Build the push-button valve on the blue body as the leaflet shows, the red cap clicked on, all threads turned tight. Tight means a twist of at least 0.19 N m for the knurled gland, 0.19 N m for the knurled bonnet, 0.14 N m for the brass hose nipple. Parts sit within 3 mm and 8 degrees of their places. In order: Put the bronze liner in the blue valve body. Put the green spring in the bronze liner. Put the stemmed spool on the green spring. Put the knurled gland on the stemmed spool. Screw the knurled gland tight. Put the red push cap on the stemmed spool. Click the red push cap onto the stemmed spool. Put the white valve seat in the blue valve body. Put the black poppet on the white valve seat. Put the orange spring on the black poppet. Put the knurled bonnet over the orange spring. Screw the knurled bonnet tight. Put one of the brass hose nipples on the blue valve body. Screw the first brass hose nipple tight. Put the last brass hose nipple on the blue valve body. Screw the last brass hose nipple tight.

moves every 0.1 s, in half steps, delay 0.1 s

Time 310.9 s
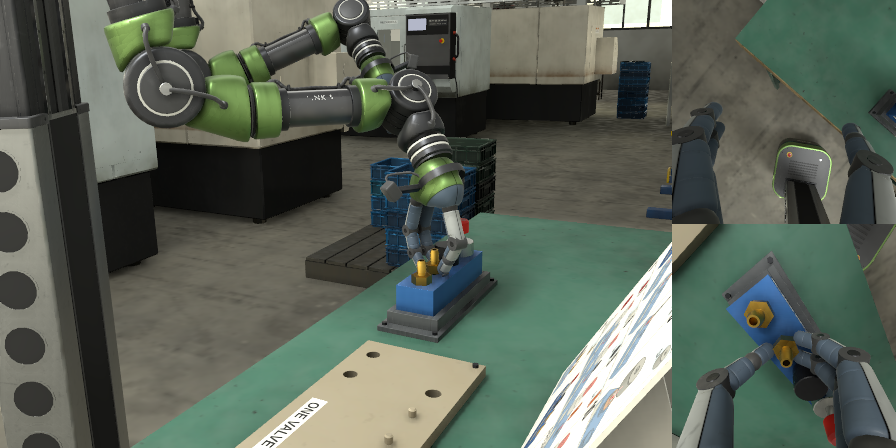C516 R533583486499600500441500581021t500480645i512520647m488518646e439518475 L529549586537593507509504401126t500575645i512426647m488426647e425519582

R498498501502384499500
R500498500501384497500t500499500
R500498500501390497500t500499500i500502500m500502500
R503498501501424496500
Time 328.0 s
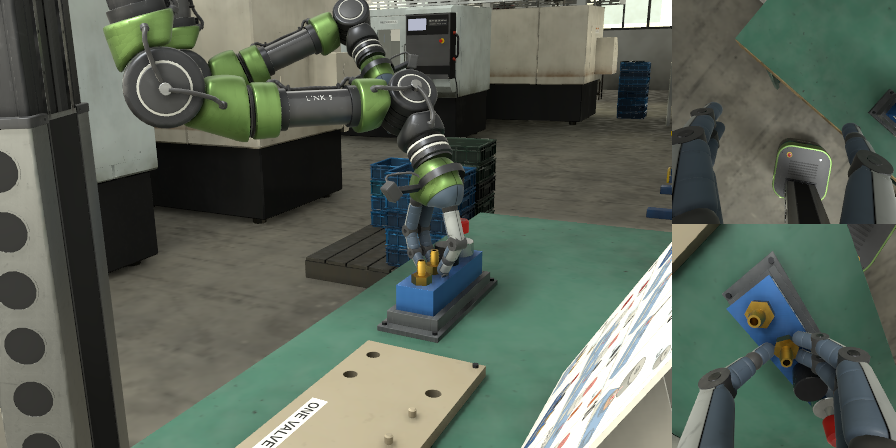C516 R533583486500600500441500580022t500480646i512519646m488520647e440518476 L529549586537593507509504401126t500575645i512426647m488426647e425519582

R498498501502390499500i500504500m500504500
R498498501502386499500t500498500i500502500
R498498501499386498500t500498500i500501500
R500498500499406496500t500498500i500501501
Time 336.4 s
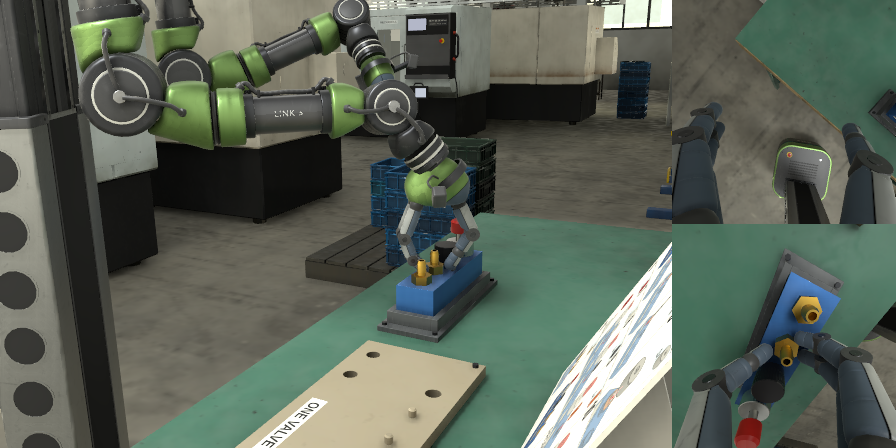C516 R533583486500600500400500501025t500479644i512520646m488522646e431519472 L529549586537593507509504401126t500575645i512426647m488426647e425519582

R497498499500504500500m500495501
R497498499500512500500t500499500i500499500m500499500
R497500499500544500500t500506497i500494498m500495498
R497500499500578500500t500515494i500487496m500488495
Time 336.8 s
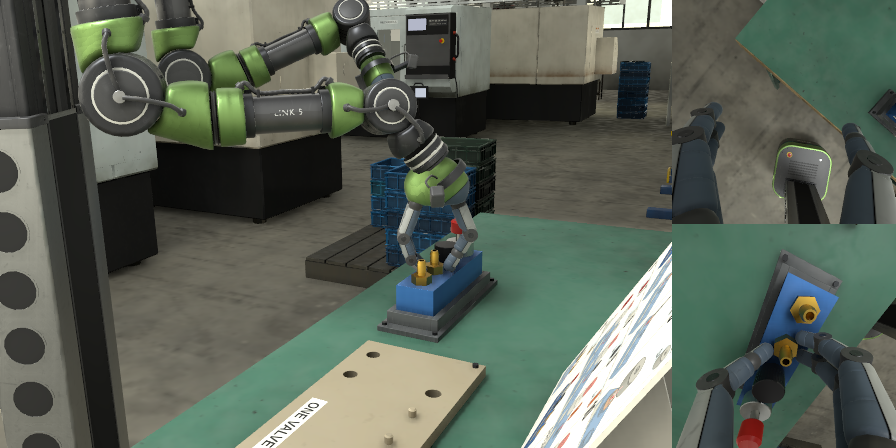C516 R533583486500600500400500510022t500480645i512520646m488519647e431519472 L529549586537593507509504401126t500575645i512426647m488426647e425519582

R499500498500604500500t500523489i500481493m500482492
R499498498498614501500t500519492i500486495m500484494
R497498499498616501500t500517493i500488496
R497496499497610499500t500516494
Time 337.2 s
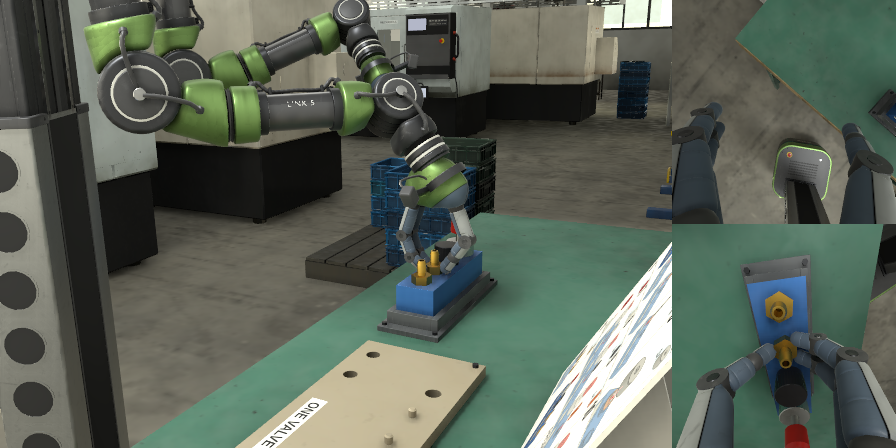C516 R533584486499600501421499561017t500483643i512515645m488518646e435518474 L529549586537593507509504401126t500575645i512426647m488426647e425519582

R497496499499576498500t500515494i500489497m500485495
R499496498499540498500i500490496
Ri500489496
hold
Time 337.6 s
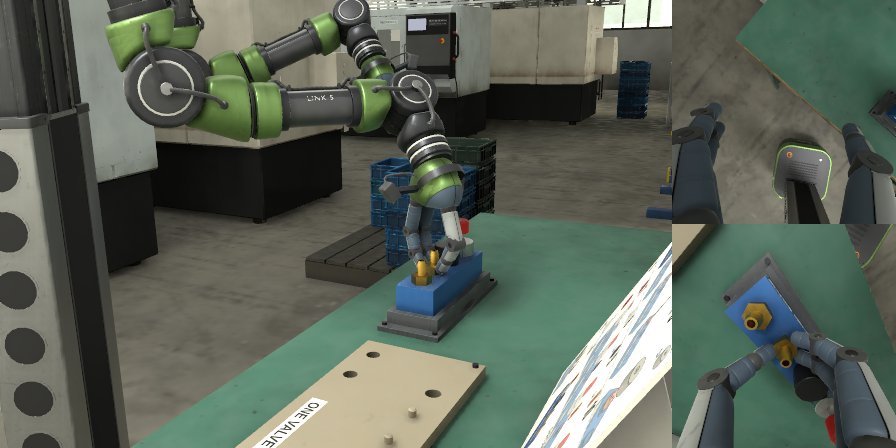C516 R533584486500600500454500589017t500483644i512516646m488518646e442517476 L529549586537593507509504401126t500575645i512426647m488426647e425519582

Rt500516494i500488496m500484494
R499496498500498500500t500513495i500491496m500487495
R499498498500496500500t500504499i500497499m500495499
R499498498500486500500t500499500i500501500m500501500
R500498500500454500500t500498500i500502500m500502500
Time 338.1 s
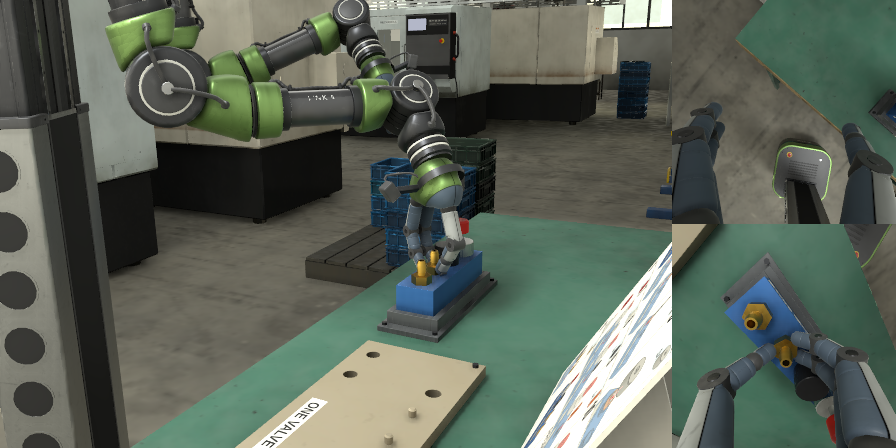C516 R533584486500600500453500588018t500483644i512517646m488519646e442517476 L529549586537593507509504401126t500575645i512426647m488426647e425519582

R498498501500420500500t500497500i500503500m500503500
R498500501500396500500
R498498501502386499500t500498500
R498498501501384497500
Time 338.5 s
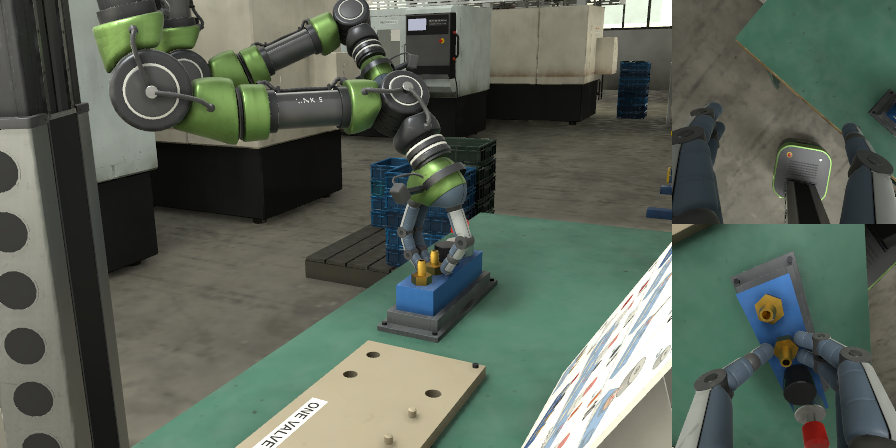C516 R533584486499600500418499557025t500479644i512520646m488522647e435518474 L529549586537593507509504401126t500575645i512426647m488426647e425519582

R499498503501392497500t500500499
R500498500501424496500
R502498499t500499500i500502500m500501500
Rt500498501
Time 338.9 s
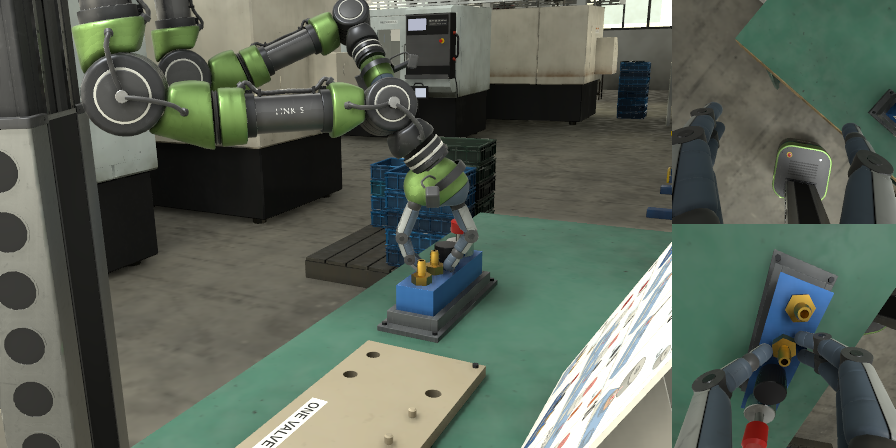C516 R533583486500600500400500503025t500479644i512520646m488522647e430519472 L529549586537593507509504401126t500575645i512426647m488426647e425519582

R497498499500498500500
R497500499t500499501
Ri500501501
Rt500502501i500497501m500496500
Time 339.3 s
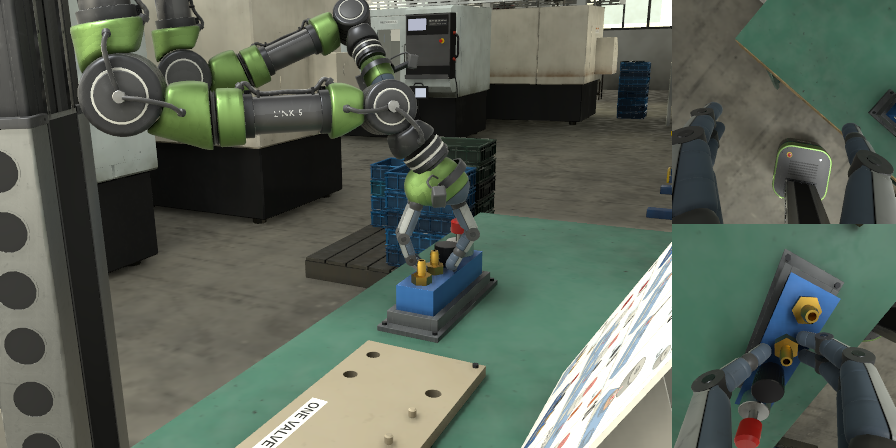C516 R533583486500600500400500501028t500477645i512522646m488523647e430519472 L529549586537593507509504401126t500575645i512426647m488426647e425519582

Rt500503501m500495500
R497498499500502500500t500504500i500495500
R497498499500504500500t500504499i500497499m500497499
R497498499500512500500t500510496i500492497m500492497
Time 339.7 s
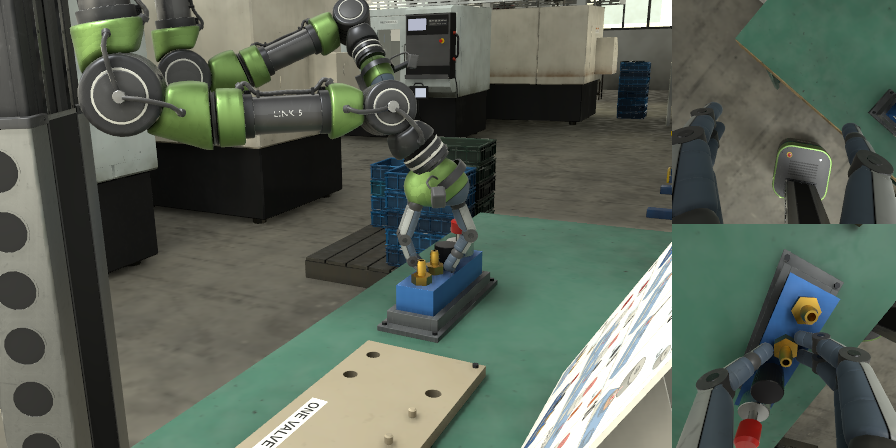C516 R533583486500600500400500502022t500480645i512519647m488520647e430519472 L529549586537593507509504401126t500575645i512426647m488426647e425519582

R497500499500544500500t500512495i500491496m500490496
R497500499500578500500t500512495i500490496m500489496
R497498499500604500500t500514495i500490497m500488496
R497498499500614500500t500516493i500489496m500486495
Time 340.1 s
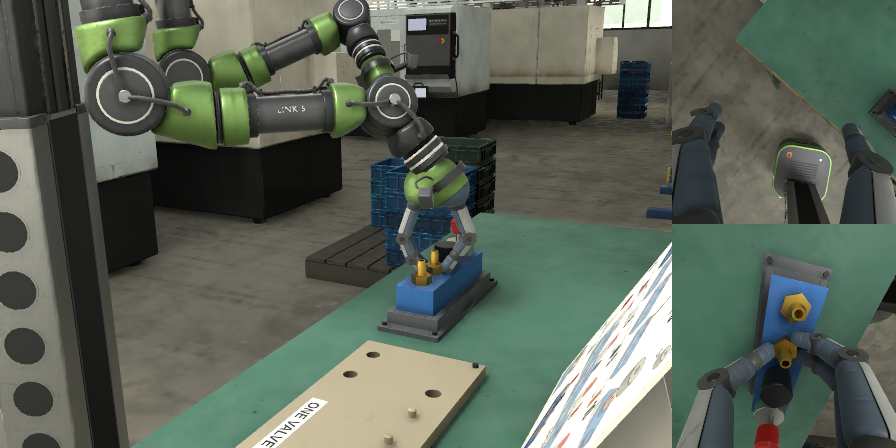C516 R533584486500600500408499538017t500483644i512516645m488518646e433519473 L529549586537593507509504401126t500575645i512426647m488426647e425519582

R497498499500616500500t500517493m500485495
R497496499497610499500i500489496
R497496499497576499500
R499496498498540501500t500516494
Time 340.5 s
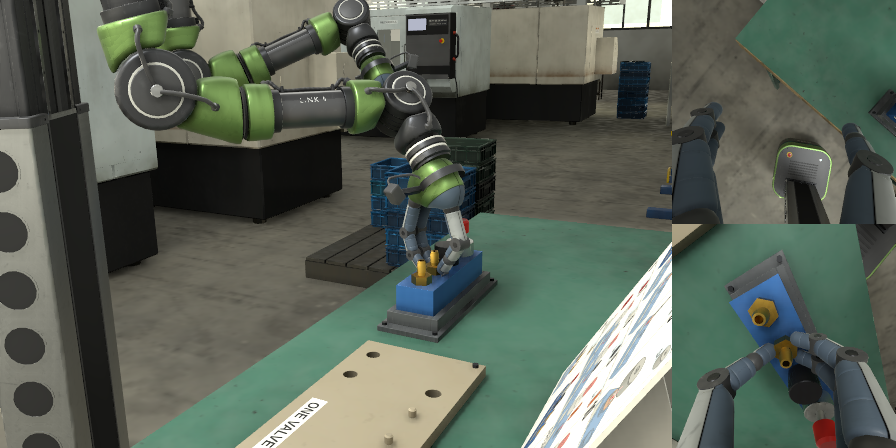C516 R533584486500600500449500586017t500483644i512515645m488518646e441517476 L529549586537593507509504401126t500575645i512426647m488426647e425519582

R499496498500512500500
Rt500514494i500490497m500485495
Rt500513495i500491497m500486495
Rt500509497i500493498m500490497
R500498500500496500500t500503499i500497499m500496499
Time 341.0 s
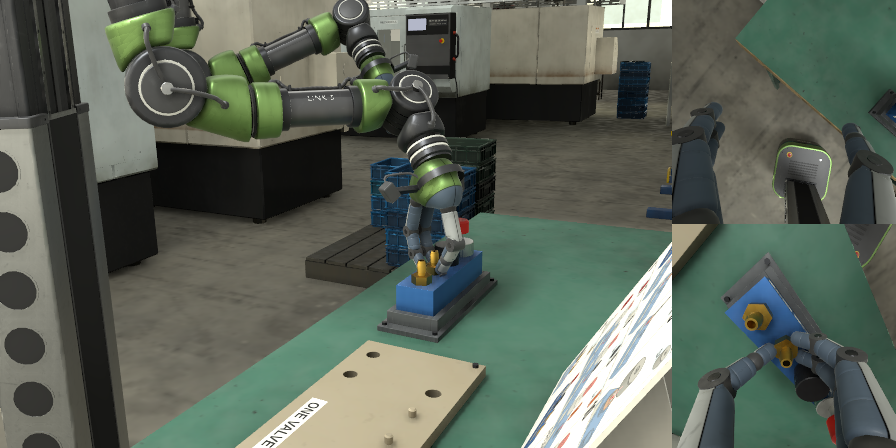C516 R533584486500600500454500589017t500483644i512516646m488519646e442517476 L529549586537593507509504401126t500575645i512426647m488426647e425519582

R500498500500488500500t500499500i500501500m500501500
R500498500500456500500t500498500i500502500m500502500
R498498501500420500500t500497500i500503500m500503500
R498500501500394500500m500503500
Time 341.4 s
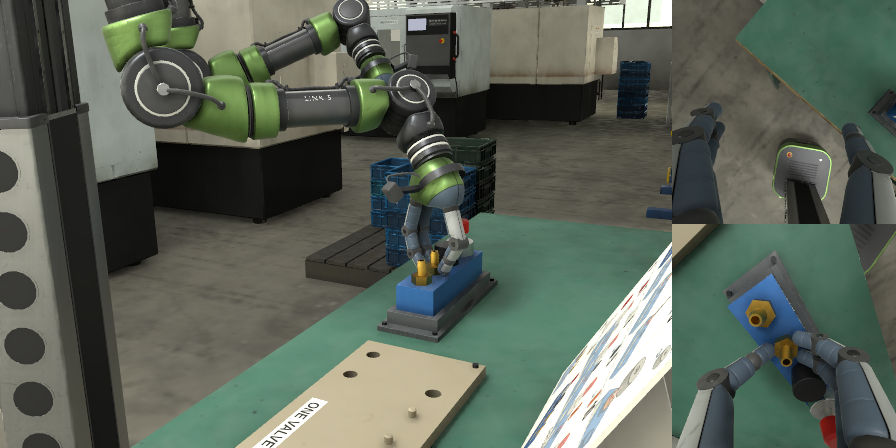C516 R533583486499600500435500576022t500481644i512519646m488521646e439518475 L529549586537593507509504401126t500575645i512426647m488426647e425519582

R498500501502386499500t500498500m500502500
R498498501502386499500
R498498501501392497500
R500498500501424496500i500501500
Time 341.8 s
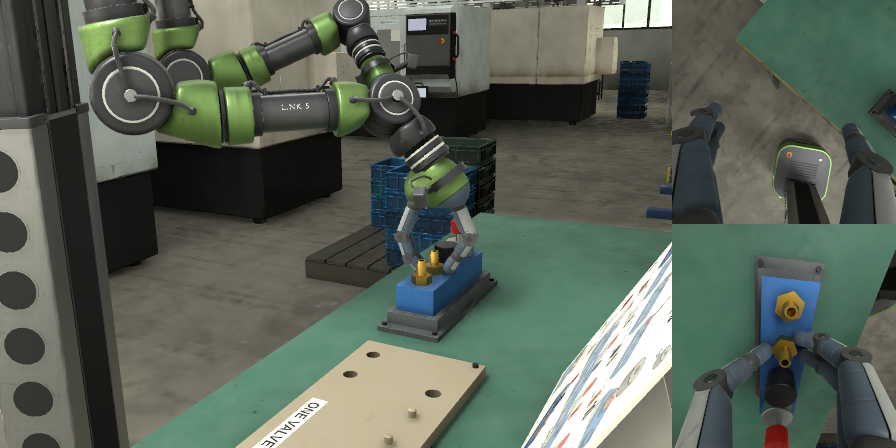C516 R533583486499600500402499518025t500479645i512520646m488523647e432519472 L529549586537593507509504401126t500575645i512426647m488426647e425519582

Rt500499500i500502500
R499498498499488498500t500498500i500502500
Ri500502500
Rt500498501m500501500
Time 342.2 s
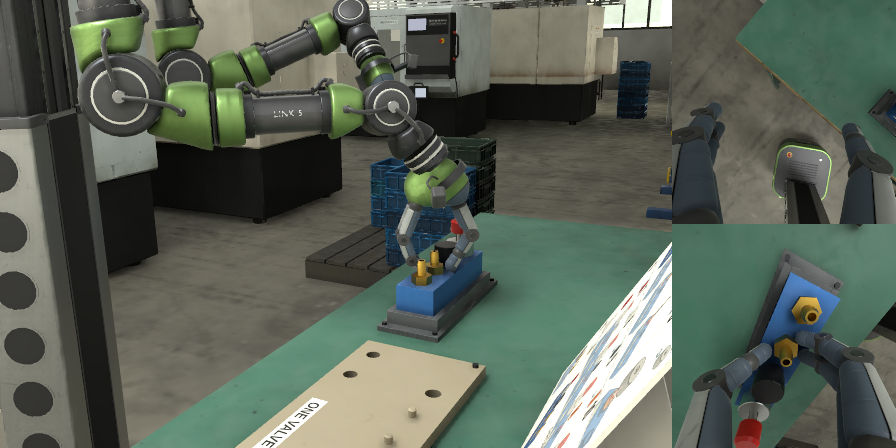C516 R533583486500600500400500501029t500477645i512522646m488523647e430519472 L529549586537593507509504401126t500575645i512426647m488426647e425519582

Rt500502501i500497501m500496500
Rt500503501m500495500
R498500501500502500500t500504500i500496500
R498500501500504500500t500504499i500497499m500497499
R498498501500512500500t500511496i500492497m500492497
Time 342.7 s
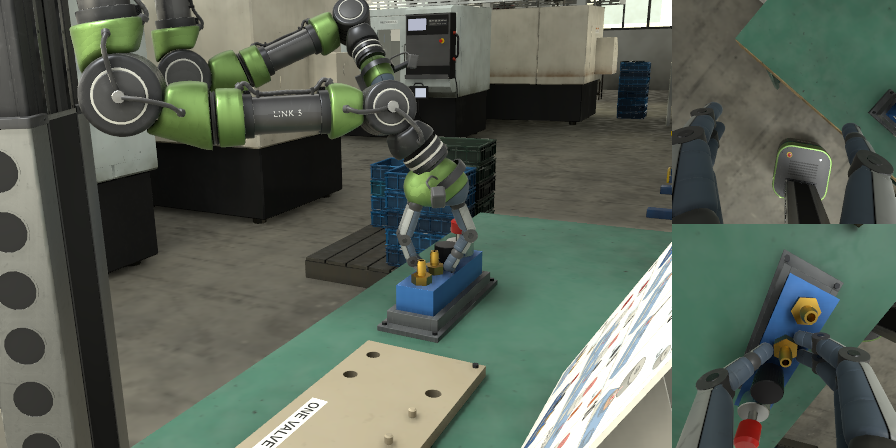C516 R533584486500600500400500501022t500480645i512519646m488519647e430519472 L529549586537593507509504401126t500575645i512426647m488426647e425519582

R497498499501544502500t500514494i500490496m500489496
R497498499500578500500t500514494i500490496m500488496
R497498499500604500500
R497498499499614498500t500515494i500490497m500487496
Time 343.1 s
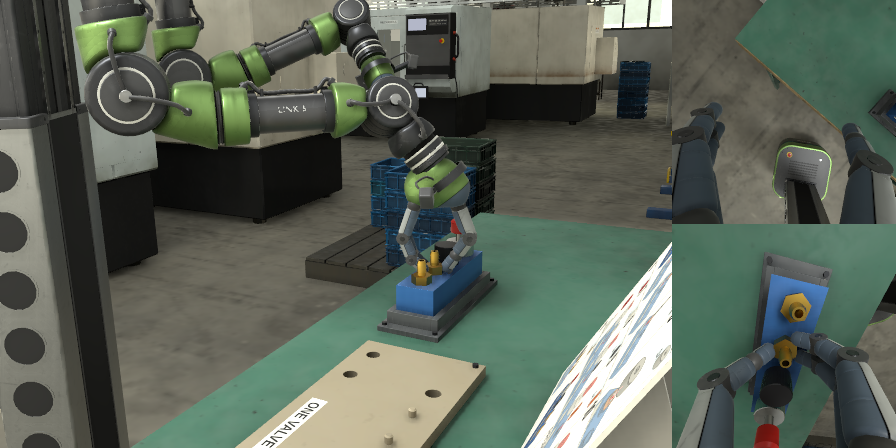C516 R533584486499600500408499538017t500483644i512516645m488518646e433519473 L529549586537593507509504401126t500575645i512426647m488426647e425519582

R497496497499616498500t500516494i500489497m500486495
R497496497497610499500
R499496498498578501500t500515494i500490497
Rt500514495i500491497m500487496
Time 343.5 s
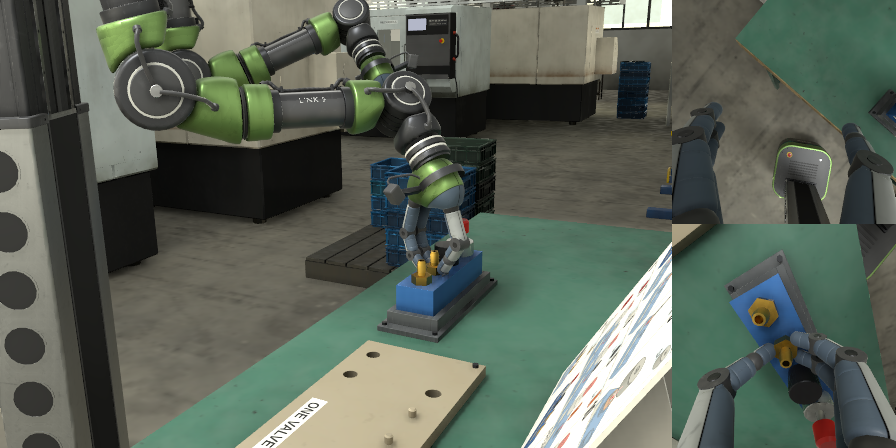C516 R533584486500600500449500586017t500483644i512515646m488518646e441517476 L529549586537593507509504401126t500575645i512426647m488426647e425519582

R499496498500512500500t500512495i500492497m500488496
Rt500511496i500493497m500489496
Rt500510497i500494498m500490497
Rt500507498i500496499m500492498
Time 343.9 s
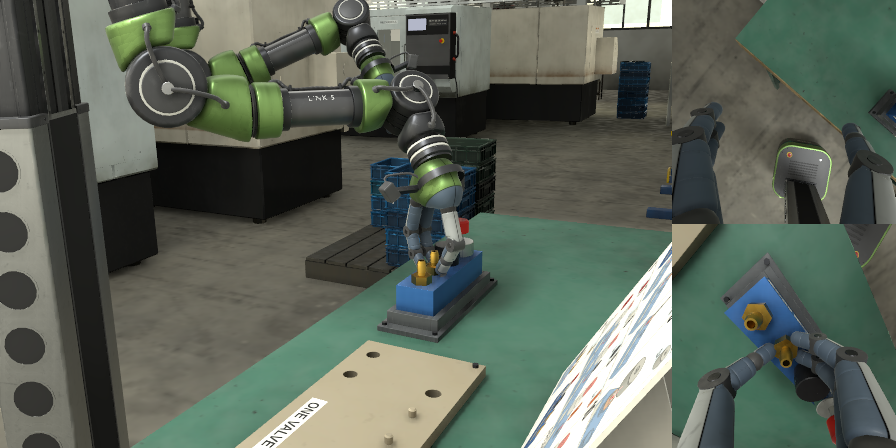C516 R533584486500600500454500589017t500483644i512516646m488519646e442517477 L529549586537593507509504401126t500575645i512426647m488426647e425519582

R499498498500496500500t500502499i500498499m500497499
R500498500500486500500t500499500i500501500m500501500
R498498501500454500500t500498500i500502500m500502500
R498498501500420500500t500497500i500503500m500503500
R498500501502396499500t500497500
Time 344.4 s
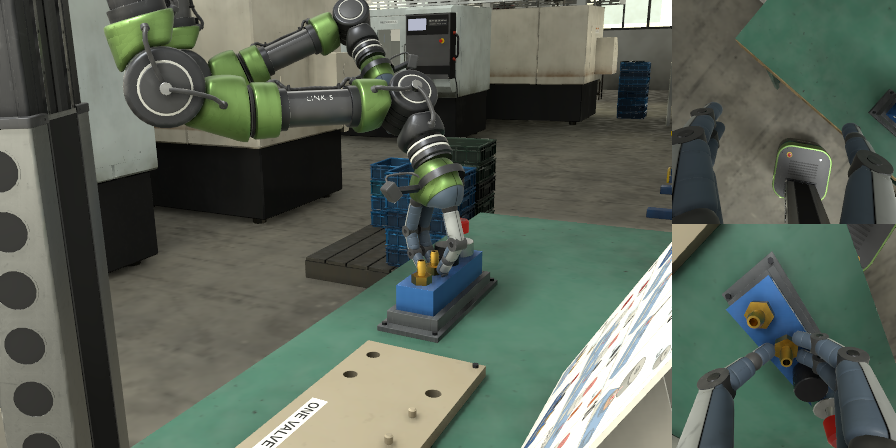C516 R533583486499600500441500581021t500481645i512518646m488520647e439518475 L529549586537593507509504401126t500575645i512426647m488426647e425519582

R498500501502386499500
R498498501501386497500
R500498500501392497500t500499499
R502498499501424496500i500501500
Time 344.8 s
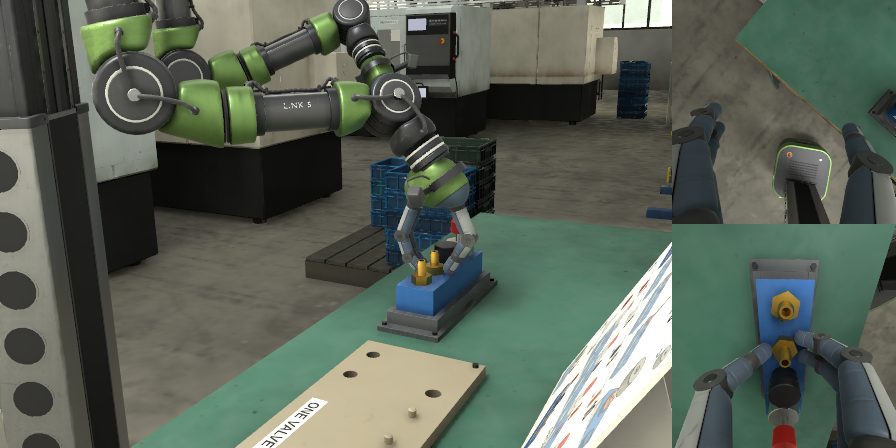C516 R533584486499600500403499526026t500478645i512520646m488523647e431519472 L529549586537593507509504401126t500575645i512426647m488426647e425519582

Rt500499500i500502500
R499498498499488498500t500498501i500503500m500501500
hold
hold
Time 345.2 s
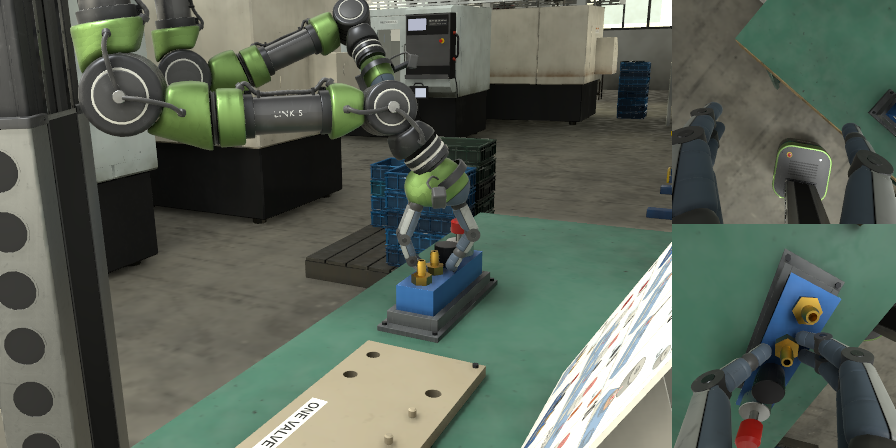C516 R533583486500600500400500501029t500477645i512522646m488523647e430519472 L529549586537593507509504401126t500575645i512426647m488426647e425519582

R496500501t500503501i500497501m500495500
R496500501500502500500
R496500501500504500500t500504500i500496500m500495500
R497498499500508500500t500501500i500499500m500499500
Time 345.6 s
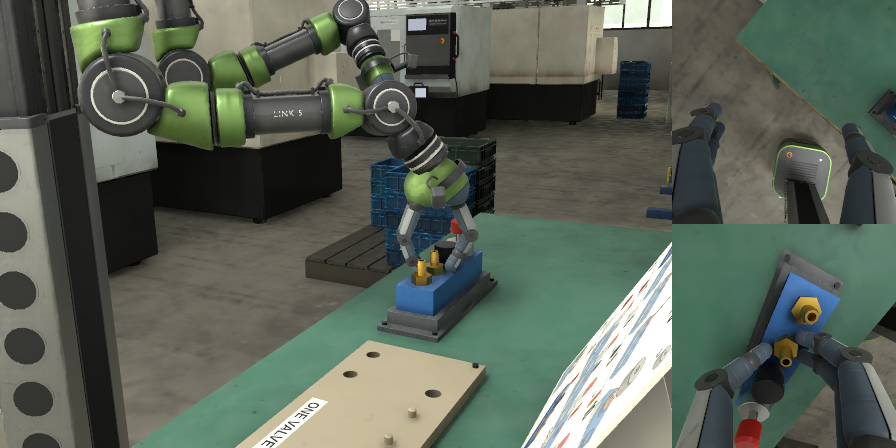C516 R533583486500600500400500502024t500479646i512520647m488520647e430519472 L529549586537593507509504401126t500575645i512426647m488426647e425519582

R497498499500516500500t500511496i500492497m500491497
R497498499500526500500t500520491i500485494m500484494
R497498499500534500500t500522489i500483493m500482492
R498498501500536500500t500516493i500489496m500486494
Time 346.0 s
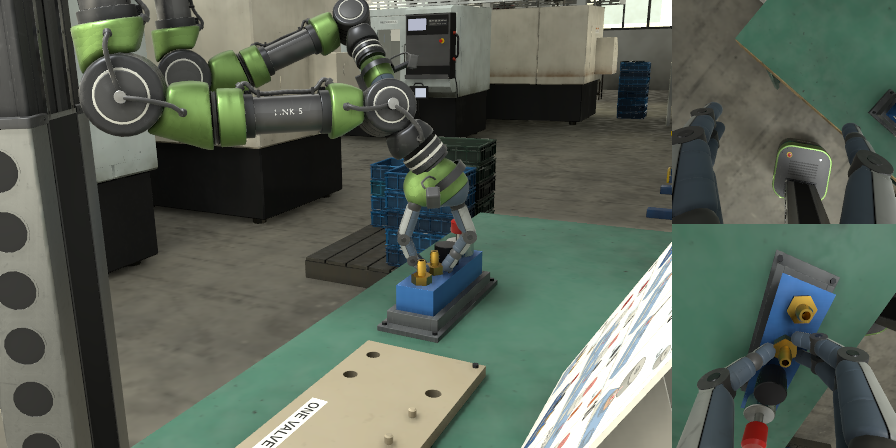C516 R533584486500600500401500512017t500483644i512516645m488518646e431519472 L529549586537593507509504401126t500575645i512426647m488426647e425519582

R498498501500536500500t500516494m500485495
R498496501500536500500t500517493i500489496m500484494
R497496499500536500500t500521491i500486495m500481493
R497498499500536500500t500520491m500482493
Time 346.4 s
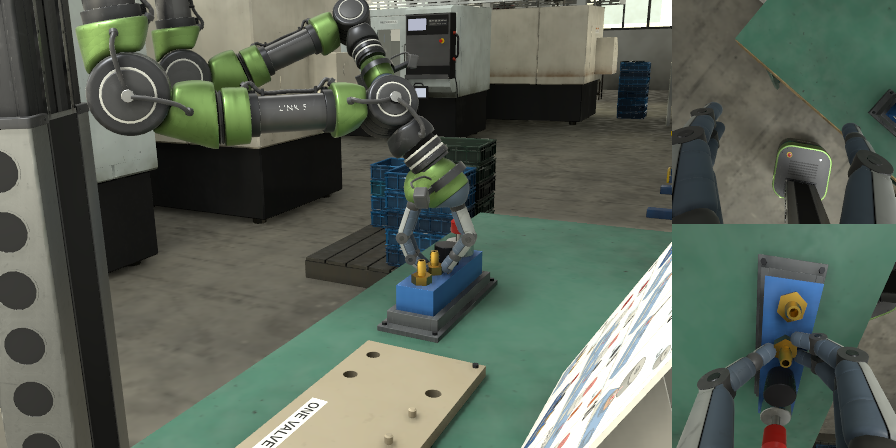C516 R533584486500600500407500536017t500483644i512515645m488518646e433519473 L529549586537593507509504401126t500575645i512426647m488426647e425519582

R497498499500536500500t500517493i500489496m500484494
R497496499500536500500
R497496499500536500500t500516493
R497498499497536499500
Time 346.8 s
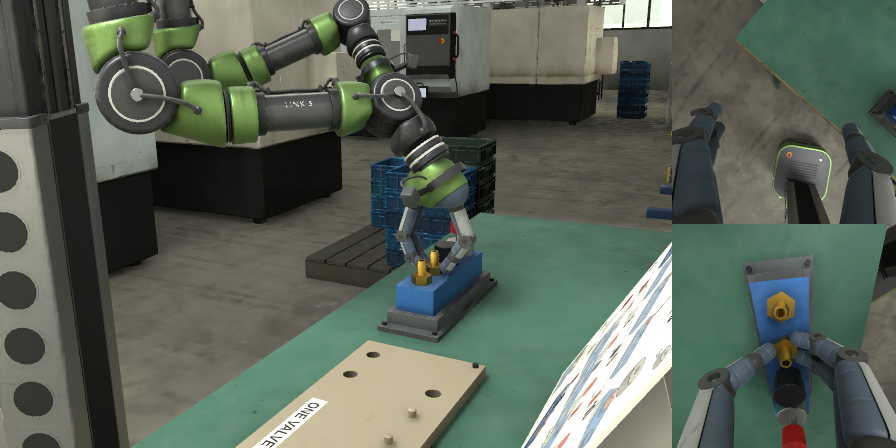C516 R533584486500600501417499556017t500483644i512515645m488518646e435518474 L529549586537593507509504401126t500575645i512426647m488426647e425519582

R497498499497536499500
R497496499500536500500t500516494i500490497
R497496499500536500500
R497498499500534500500
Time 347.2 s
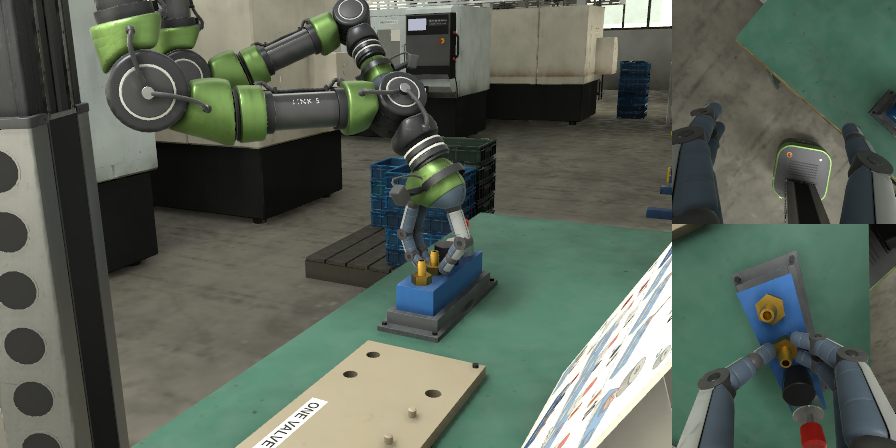C516 R533584486500600500429500571017t500483644i512516645m488518646e437518475 L529549586537593507509504401126t500575645i512426647m488426647e425519582

Rm500485495
R497498499500512500500t500515494i500490497
Rt500514495i500491497
Rt500513495m500486495
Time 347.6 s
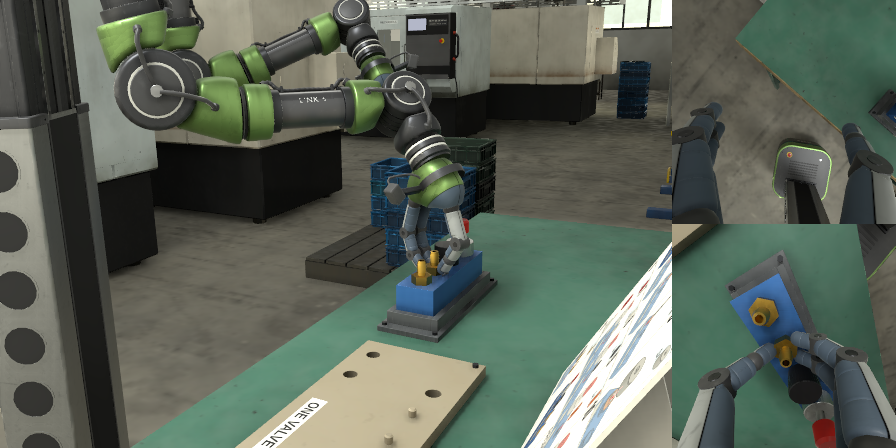C516 R533584486500600500439500579017t500483644i512516646m488518646e439518475 L529549586537593507509504401126t500575645i512426647m488426647e425519582

Ri500492497
R497498499500498500500t500510496i500494498m500490496
R497498499500494500500t500503499i500498499m500496499
R498498501500484500500t500499500i500501500m500501500
R498498501500446500500t500498500i500502500m500502500
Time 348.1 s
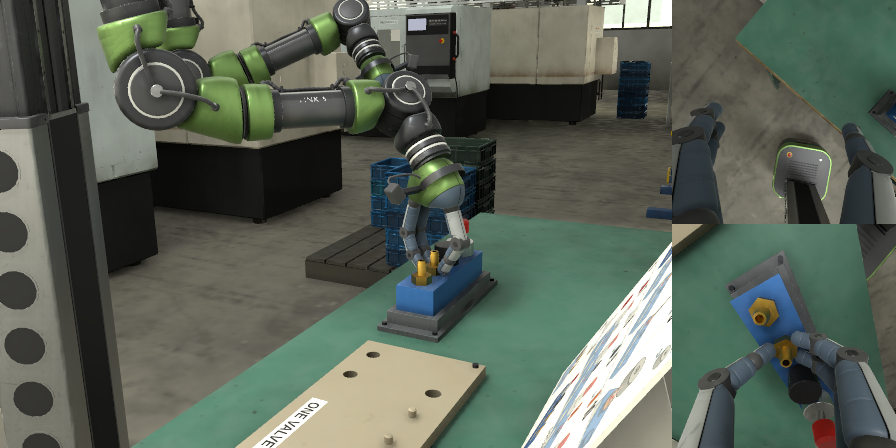C516 R533584486500600500437500577019t500482645i512517646m488519647e439518475 L529549586537593507509504401126t500575645i512426647m488426647e425519582

R498498501500406500500t500497500i500503500m500503500
R498498501500382500500t500497500i500503500m500504500
R501498502501380497500m500503500
R501498502501408496500
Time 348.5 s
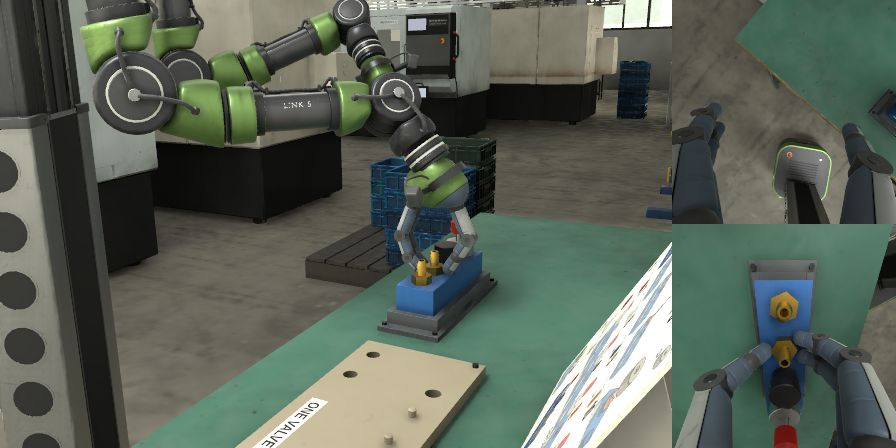C516 R533584486499600500404499526026t500478645i512520646m488522647e432519473 L529549586537593507509504401126t500575645i512426647m488426647e425519582

Ri500502500
R499498498499482498500t500499500i500502500
Ri500502500
Rt500498500
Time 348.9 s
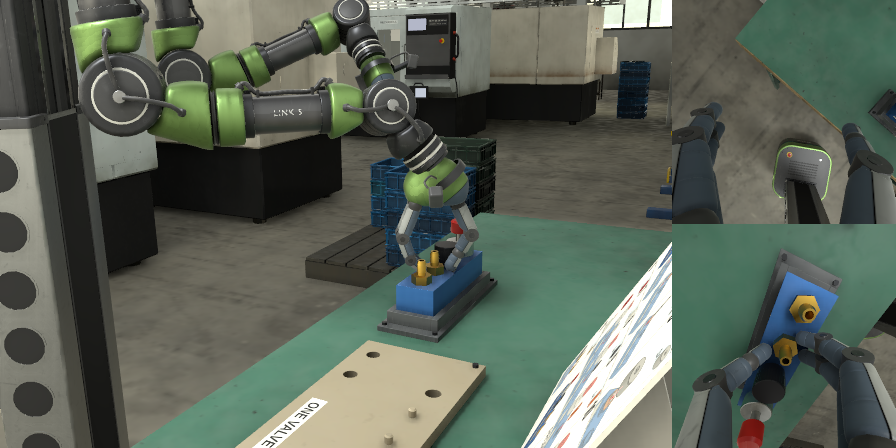C516 R533583486500600500400500504028t500477645i512522646m488523647e430519472 L529549586537593507509504401126t500575645i512426647m488426647e425519582

Rt500500501i500500501m500499500
Rt500503501i500497501m500495500
hold
R497500499500502500500t500505500i500495500m500495500
R498500501500506500500t500505499i500496499m500497499
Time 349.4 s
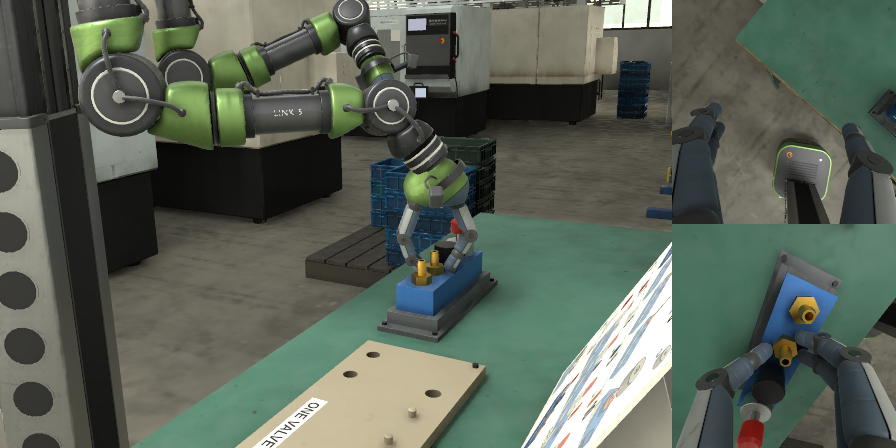C516 R533583486500600500400500505023t500480646i512520647m488519647e430519472 L529549586537593507509504401126t500575645i512426647m488426647e425519582

R500498500500514500500t500513495i500490497m500490497
R500498500500524500500t500515493i500488495m500488495
R499498498500530500500t500513494i500489496m500490496
R499498498500534500500t500513495i500488496m500490497
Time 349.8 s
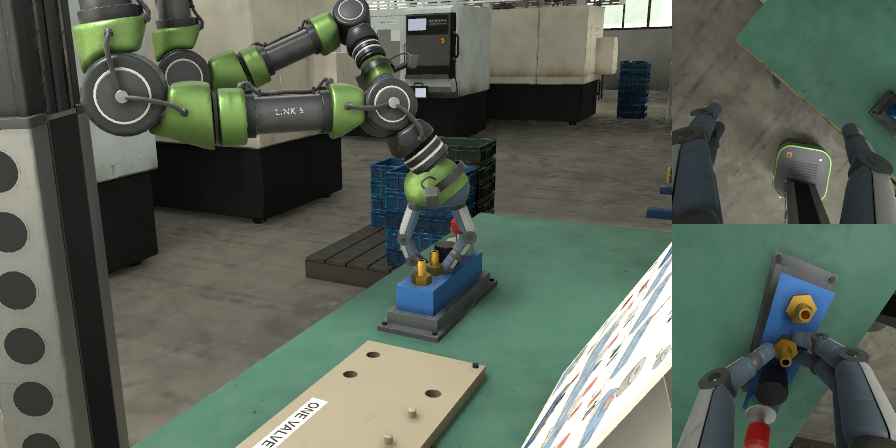C516 R533584486500600500401500514018t500483644i512518646m488517646e431519472 L529549586537593507509504401126t500575645i512426647m488426647e425519582

R497496499500534500500t500514495i500487496m500489497
R497496499500534500500t500515494i500486495m500488496
R497498499499534498500
R499498498499534498500t500514494i500487495m500489496
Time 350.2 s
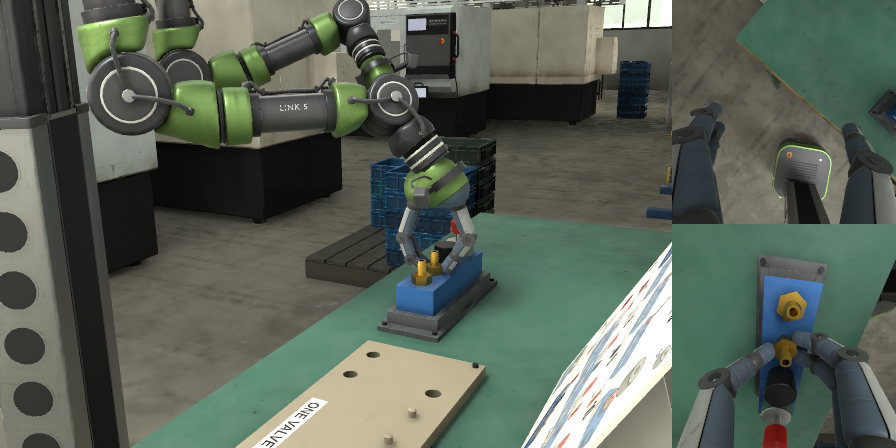C516 R533584486500600500407500537017t500483644i512518646m488517646e433519473 L529549586537593507509504401126t500575645i512426647m488426647e425519582

R497498499500534500500t500514495i500488496m500490497
R499496498500534500500
R499498498500536500500
R497498499500536500500
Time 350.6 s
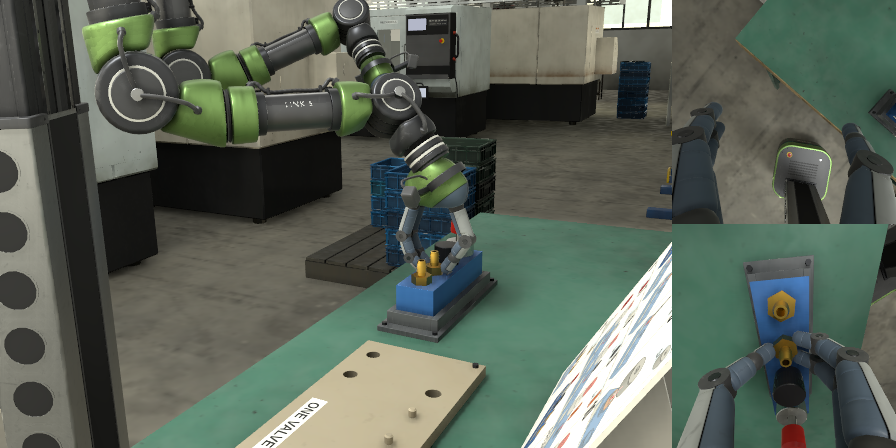C516 R533584486500600500417500555017t500483645i512518646m488517646e435518474 L529549586537593507509504401126t500575645i512426647m488426647e425519582

R497498499500534500500i500486495m500488496
R497498499500534500500t500515494
R497498499498534501500
R497498499498534501500
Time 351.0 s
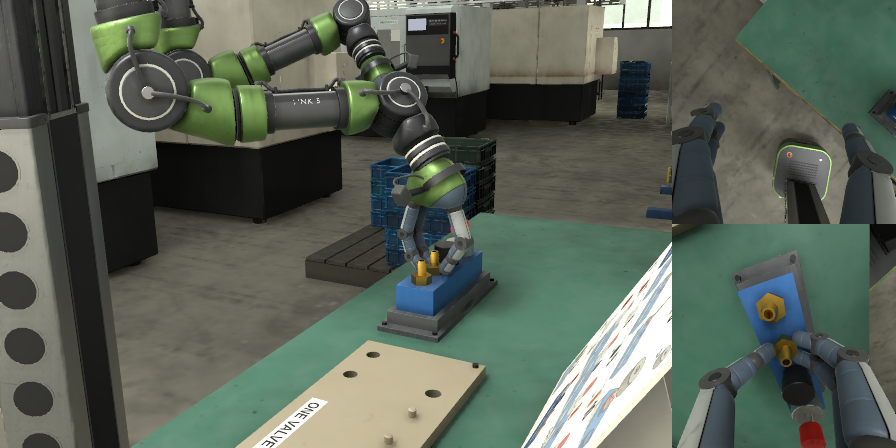C516 R533584486500600500430500571017t500483645i512518646m488516646e438518475 L529549586537593507509504401126t500575645i512426647m488426647e425519582

R497498499500526500500t500513494i500487495m500490496
hold
R497496497500506500500
Rt500514495
